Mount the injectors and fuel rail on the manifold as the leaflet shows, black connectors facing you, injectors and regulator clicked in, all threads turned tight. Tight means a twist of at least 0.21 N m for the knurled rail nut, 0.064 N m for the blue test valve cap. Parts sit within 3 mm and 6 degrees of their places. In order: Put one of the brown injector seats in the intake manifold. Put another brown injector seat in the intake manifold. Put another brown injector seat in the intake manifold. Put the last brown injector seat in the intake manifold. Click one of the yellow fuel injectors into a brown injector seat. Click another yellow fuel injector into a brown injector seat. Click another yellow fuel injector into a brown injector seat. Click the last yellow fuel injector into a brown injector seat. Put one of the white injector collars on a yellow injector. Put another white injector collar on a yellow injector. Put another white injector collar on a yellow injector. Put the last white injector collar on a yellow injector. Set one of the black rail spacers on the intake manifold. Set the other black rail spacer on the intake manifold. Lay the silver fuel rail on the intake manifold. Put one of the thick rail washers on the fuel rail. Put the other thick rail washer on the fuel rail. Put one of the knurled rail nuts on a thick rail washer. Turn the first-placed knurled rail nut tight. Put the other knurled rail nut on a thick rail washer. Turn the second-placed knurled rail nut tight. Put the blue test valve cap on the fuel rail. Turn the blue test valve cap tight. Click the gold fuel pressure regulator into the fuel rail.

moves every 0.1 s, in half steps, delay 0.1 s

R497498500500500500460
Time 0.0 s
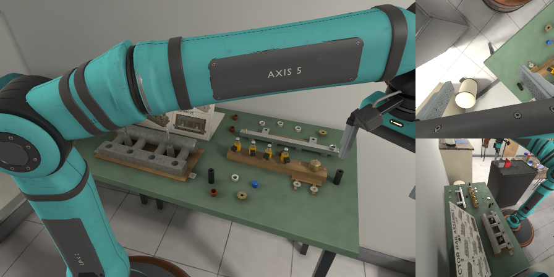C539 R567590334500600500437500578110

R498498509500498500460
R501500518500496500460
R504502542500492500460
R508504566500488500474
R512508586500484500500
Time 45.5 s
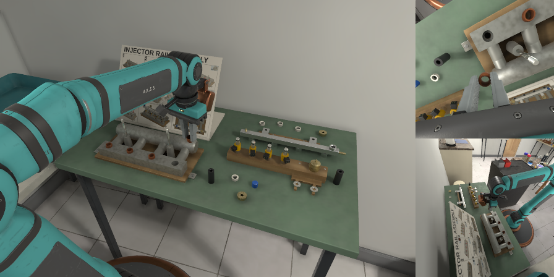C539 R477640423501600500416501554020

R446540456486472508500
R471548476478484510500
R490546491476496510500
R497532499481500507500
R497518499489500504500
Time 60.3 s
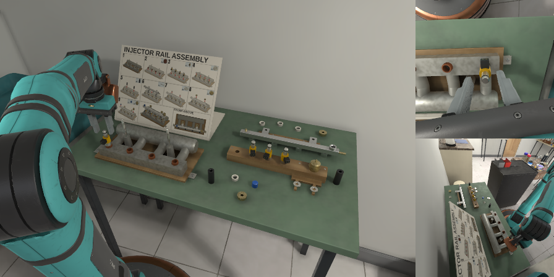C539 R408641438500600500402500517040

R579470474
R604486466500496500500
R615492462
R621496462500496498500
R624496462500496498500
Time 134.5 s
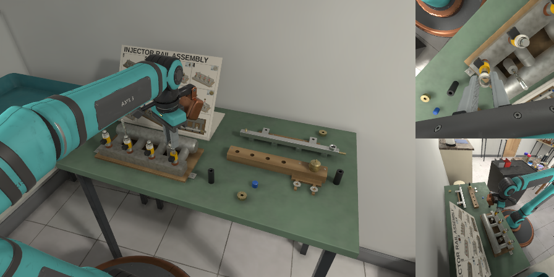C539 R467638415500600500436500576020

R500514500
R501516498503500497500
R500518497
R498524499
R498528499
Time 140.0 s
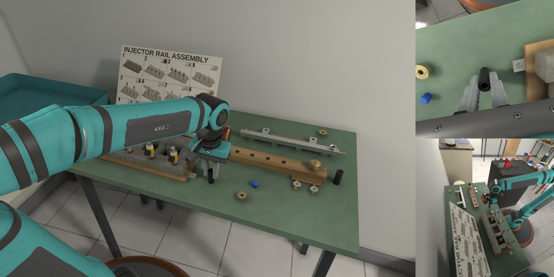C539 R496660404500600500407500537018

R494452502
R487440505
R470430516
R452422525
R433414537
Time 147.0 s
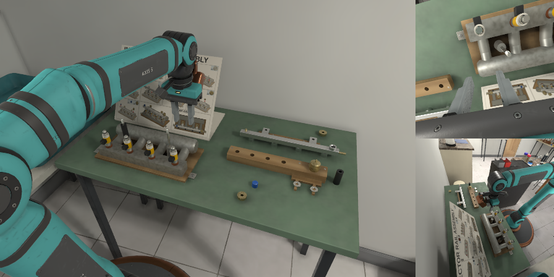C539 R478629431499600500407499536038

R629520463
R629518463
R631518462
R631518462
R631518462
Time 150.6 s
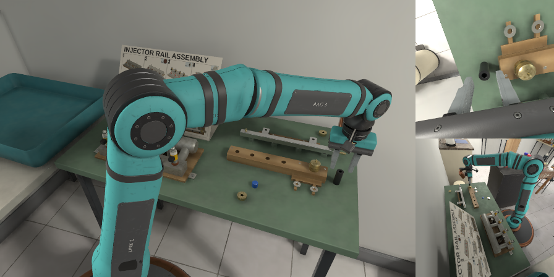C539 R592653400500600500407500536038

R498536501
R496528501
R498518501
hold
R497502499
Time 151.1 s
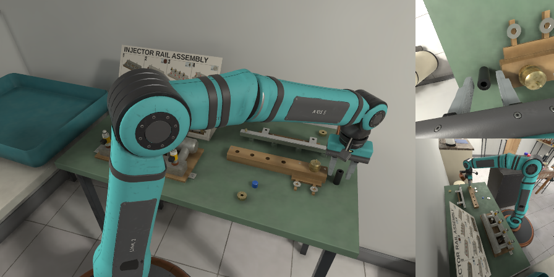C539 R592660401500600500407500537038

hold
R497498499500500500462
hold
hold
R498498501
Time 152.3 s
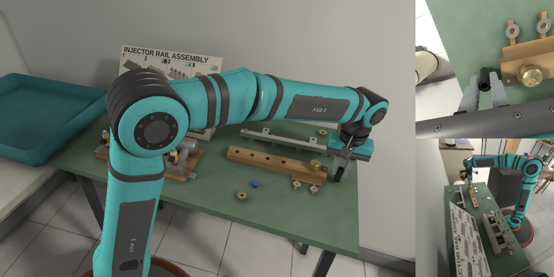C539 R592657401500600500407500537019

R447422512
R425418517
R407420521
R390438526
R378456529
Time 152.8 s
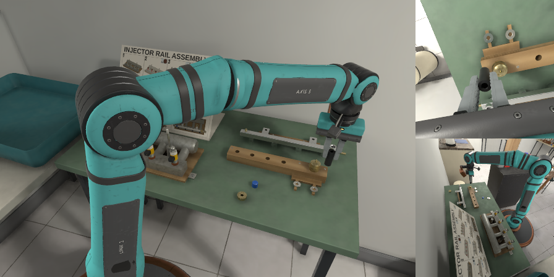C539 R580640403500600500407500537019

R372472529
R370476530
R369480528
R369480528
R369480528
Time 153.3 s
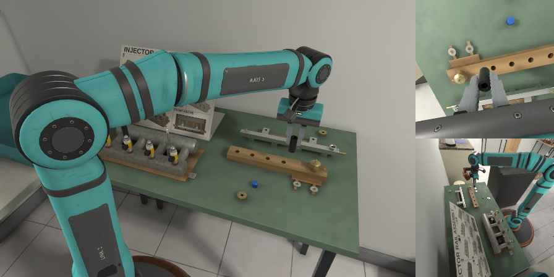C539 R553633410500600500407501537019

R370480530
R368480530
R368480530
R369480528
R369480528
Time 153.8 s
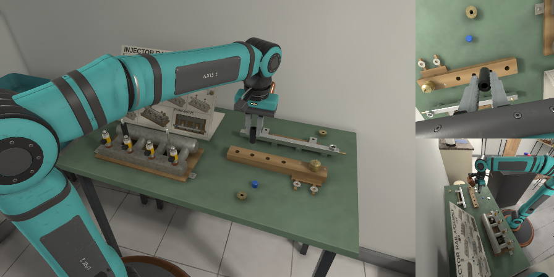C539 R525629416501600500407501537019

R370480530
R370480530
R370480530
R369480528
R369480528
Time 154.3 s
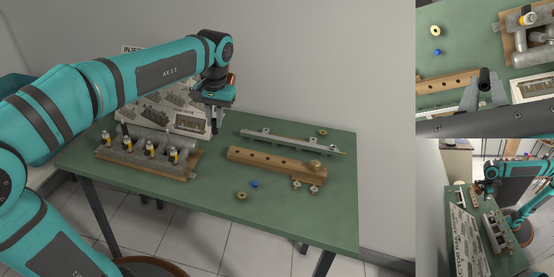C539 R496625423501600500407501537019

R370482530
R374482528
R384486526
R411498520
R442510512
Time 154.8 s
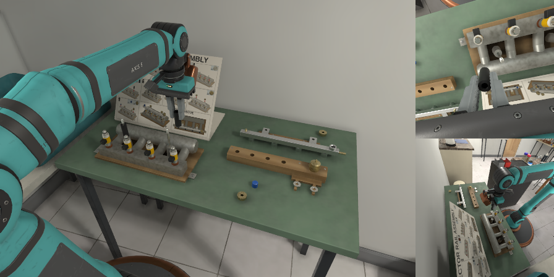C539 R469622429501600500407501537019

R471514507
R488512503
hold
R499504498
hold
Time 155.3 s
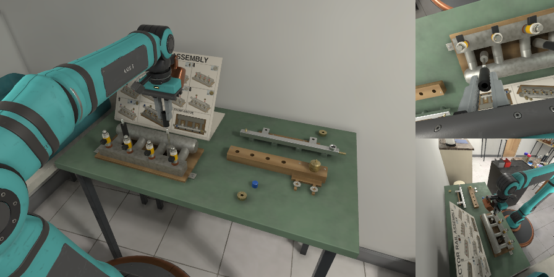C539 R461624431500600500407500537019

hold
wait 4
R499498496
hold
hold
R499498498
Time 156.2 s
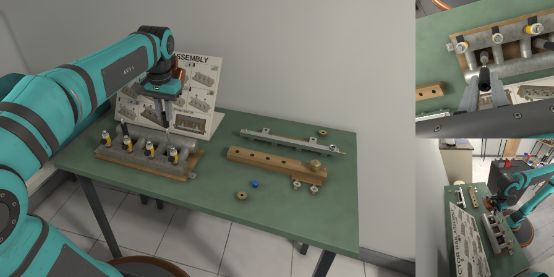C539 R461625431500600500407500537019

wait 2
R499506498
R499512498
R499516498
R500516500
R500524500
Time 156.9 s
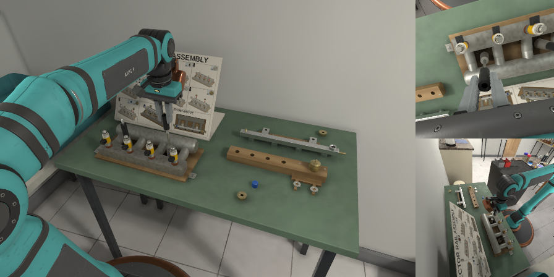C539 R461627431500600500407500537019

R499534498
R499544498
R499548498
R499550498
R499550498
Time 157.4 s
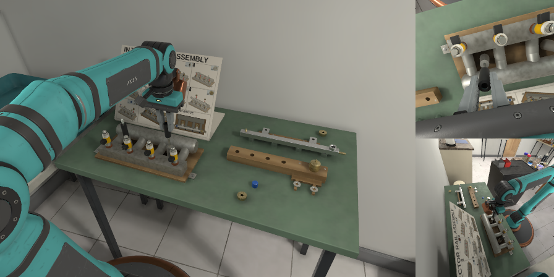C539 R461636431500600500407500537019

R499544498
R499538498
R499526498
R499516498
R499506498
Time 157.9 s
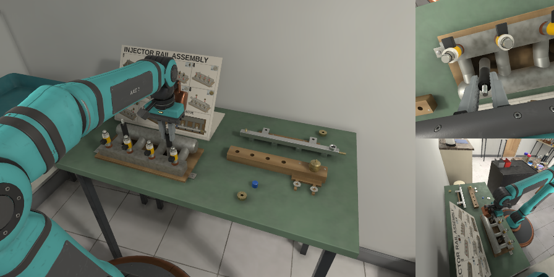C539 R461645431500600500407500537019

R499502498
hold
hold
R499498498499500498515
hold
hold
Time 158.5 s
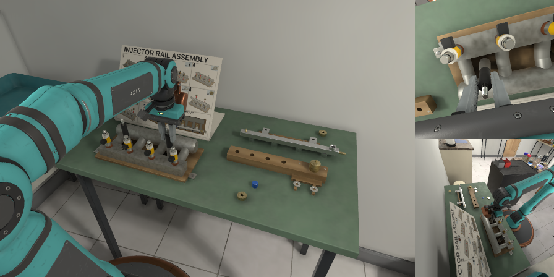C539 R462645431500600500407500537032

hold
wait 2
R497486499
R497472499
R499452498
R499440498500500500503
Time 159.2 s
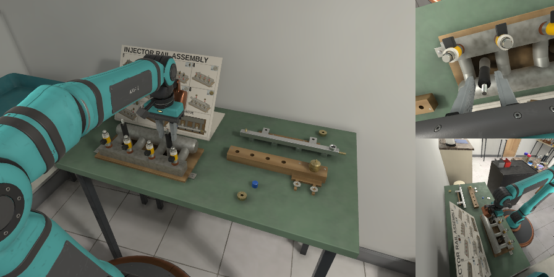C539 R461643431500600500407501537034

R504434499
R511436500500504500500
R536454503500516500500
R561474506500528500500
R585496509500538500500
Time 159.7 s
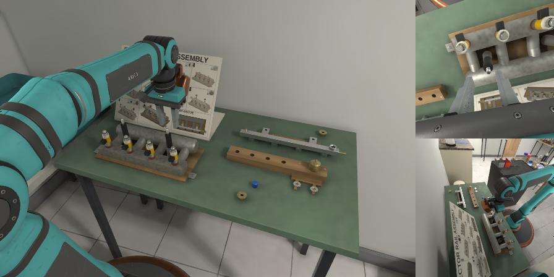C539 R465630431500600500409500541037

R596510511500542500500
R603518511500544500500
R605522510501546497500
R606524510500546497500
R607524510500548497500
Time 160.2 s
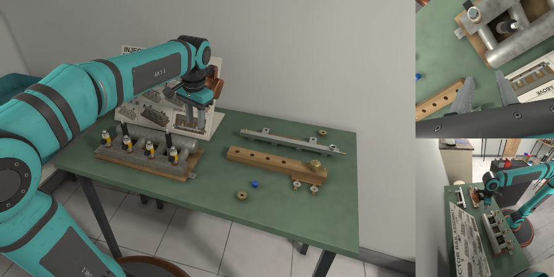C539 R487633434500600500427500569037

R608524511500546500500
R607524510498546499500
R606524511500546497500
R605524510499548497500
R605524512501548498500
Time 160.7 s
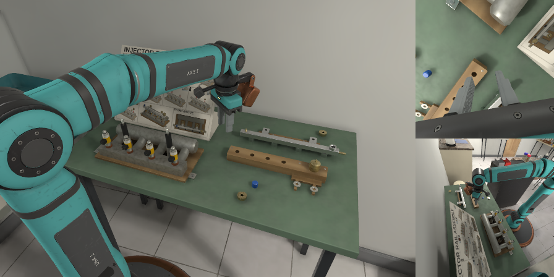C539 R510639437500600500455500590037

R607526511501546498500
R607524511501546498500
R605524509499546498500
R606524510498546498500
R606524511500546498500
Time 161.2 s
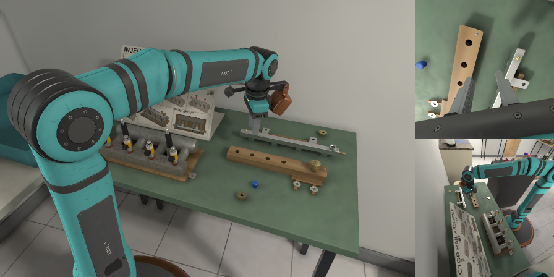C539 R534644439500600500490500599037

R605524511500546500500
R604522512500546500500
R601524510500546500500
R595524510500542498500
R571526507500532498500
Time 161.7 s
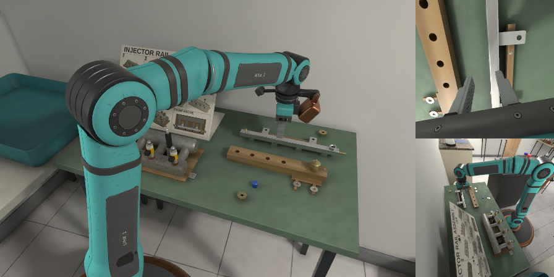C539 R557650442499600500525500597037

R543528504499518498500
R520522502499508498500
R506516500
hold
R497502499
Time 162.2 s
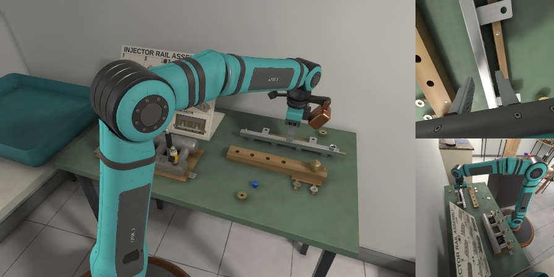C539 R565656443500600499536501593037

R497500499
hold
hold
hold
R497508499
R496520501
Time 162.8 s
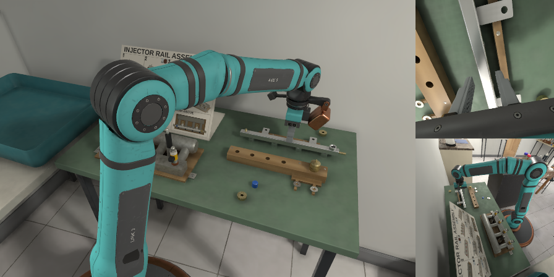C539 R565656443500600499536500593037

R496530501
R498530501502502499500
R497522499
R499514498
hold
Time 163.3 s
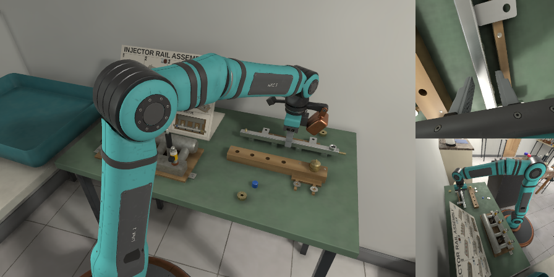C539 R564662443500600500537500593037

R500502500
hold
R497498499500500500463
hold
hold
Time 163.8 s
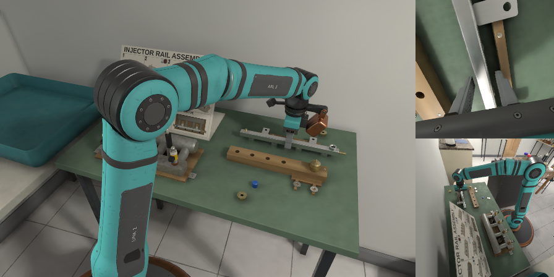C539 R565663443500600500537500593026

hold
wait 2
R499484498
R499472498
R495452498500498500500
R485442495500494500500
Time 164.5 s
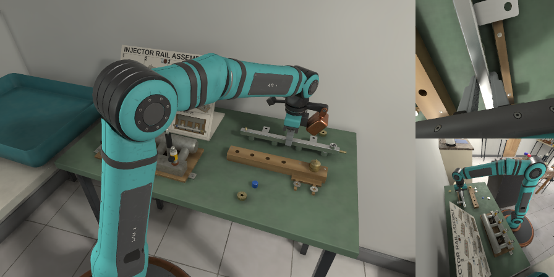C539 R565661443500600500537500593019

R461436489500486500500
R438438483500478500500
R413440476500470500500
R397440471500468500500
R390438473501474502500
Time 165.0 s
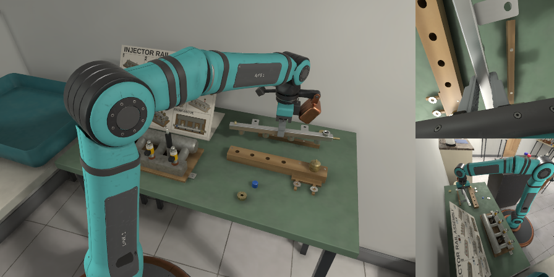C539 R553648440500600500523500597019

R387438476500482502500
R385442480500494502500
R381448484500502500500
R379452485500508500500
R377456486500508500500
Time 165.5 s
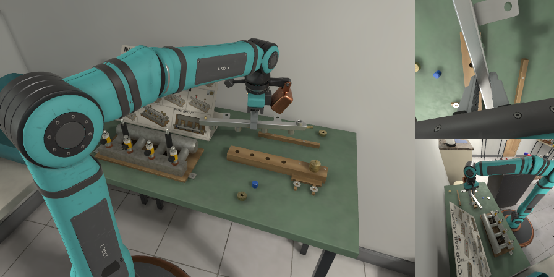C539 R528636436501600500514500599019

R377456486500508502500
R376458486500510502500
R376458485500510502500
R375460485500510502500
R374466485500510502500
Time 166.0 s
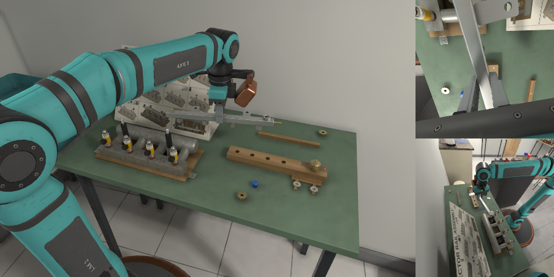C539 R501628433501600500521500598019

R374472487500510502500
R371482485500510502500
R370490485500508502500
R370494485500508500500
R369496485501510502500
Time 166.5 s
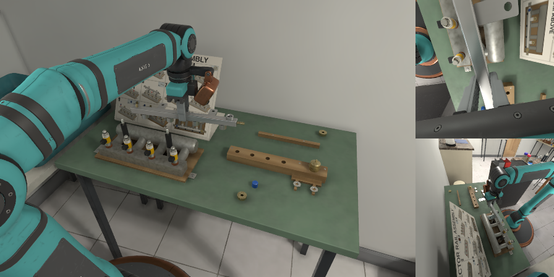C539 R473624430501600500528500596019

R371498486501510502500
R372502485501510502500
R382512486499508503500
R397522489499508503500
R429530491
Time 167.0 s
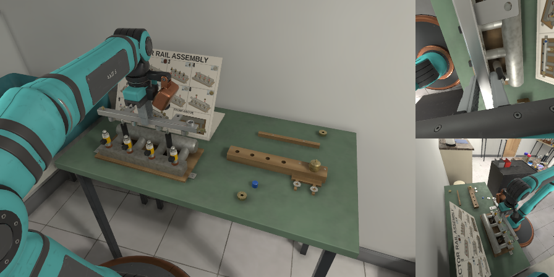C539 R446625427501600500534500594019

R460530496501504502500
R484524497
R494514500
R497506499
hold
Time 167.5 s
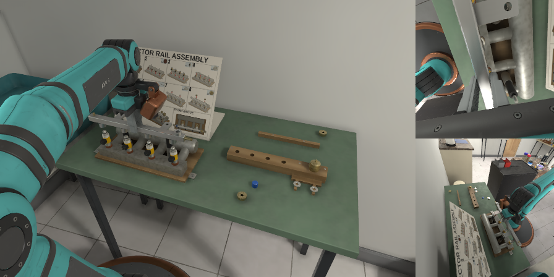C539 R439631426500600500536500593019

hold
hold
hold
R500504500
R500512500
R498514501500498500500
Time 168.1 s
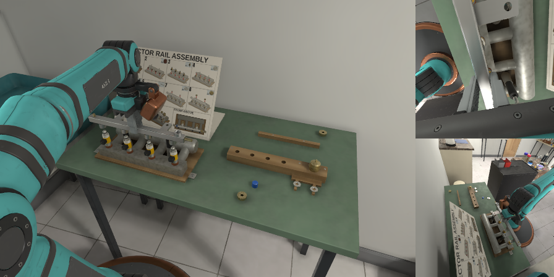C539 R439632426500600500536500593019

R498512501
R498514501
R500520500
R499528498
R500526500
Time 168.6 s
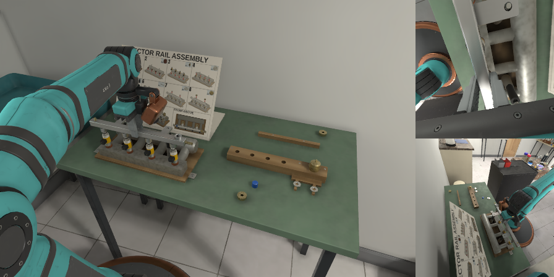C539 R439636426500600500536500593019

R499516498
R502510499
R501502497
R501500497
hold
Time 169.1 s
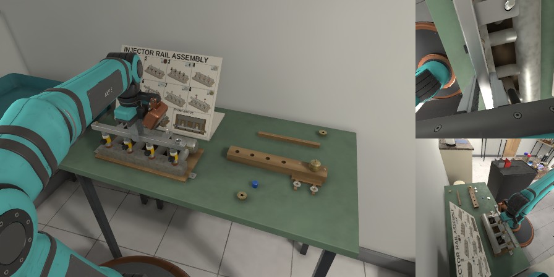C539 R439639426499600500536500593019

hold
R501500497499500498513
hold
hold
hold
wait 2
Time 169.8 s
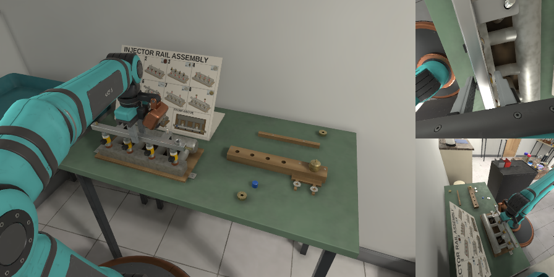C539 R439640426500600500536500593032

R497486499
R499472498500500500508
R506454498500498500500
R518446495500494500500
R544452487500482500500
R574464481500472500500
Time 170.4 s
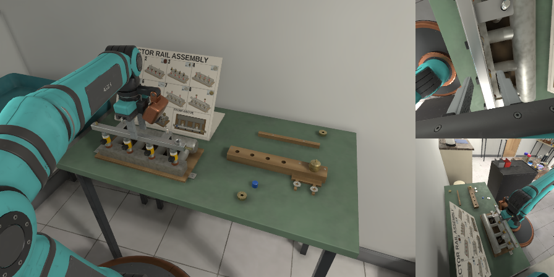C539 R440633426500600500535500594040

R603474474500462500500
R617478471500456500500
R624482468500454500500
R626488467500454498500
R626498466500454498500
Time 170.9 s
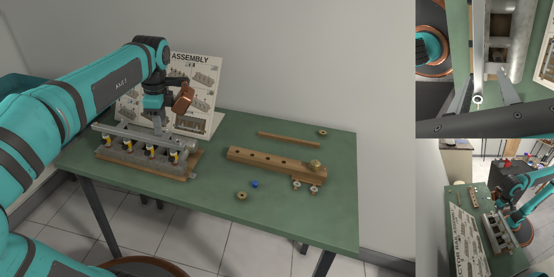C539 R461627421499600500508500600040

R626508467500452498500
R626522468500452498500
R627532469500452498500
R626538467501454496500
R626542468501454496500
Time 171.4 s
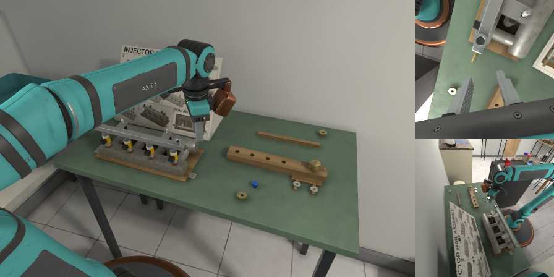C539 R489630415499600500472500596040

R624542469499454496500
R626544469499454497500
R625542469499454497500
R626542468501454498500
R625542468501454498500
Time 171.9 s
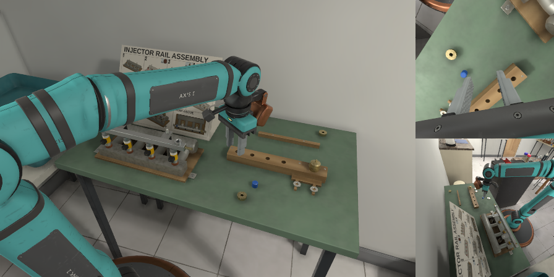C539 R517639408499600500441500581040

R625544469500454497500
R625544468499454499500
R625542469499454499500
R621542470499454498500
R611542471501458497500
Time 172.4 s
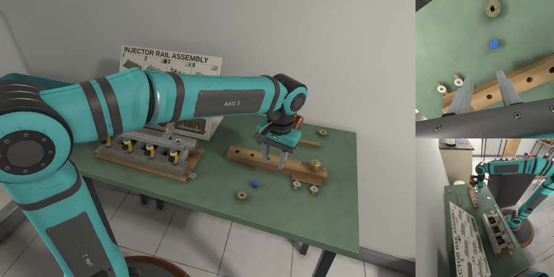C539 R544649401499600500417499556040

R580540479499468498500
R549536487499482498500
R522526495499492498500
R507516497
R500508500
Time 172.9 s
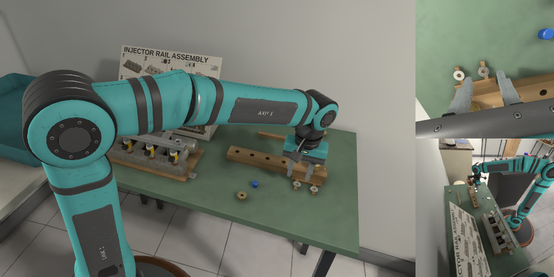C539 R561657397499600500407500537040

hold
hold
hold
R499510498
R499522498
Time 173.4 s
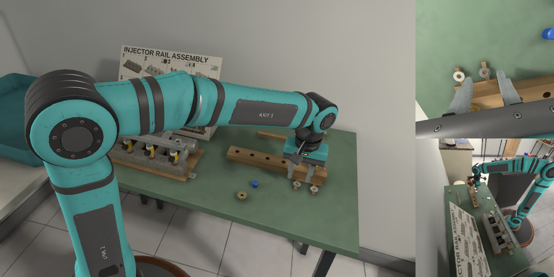C539 R561659397500600500407500536040

R497532499
R497530499
R498522501
R500514500
R498508501
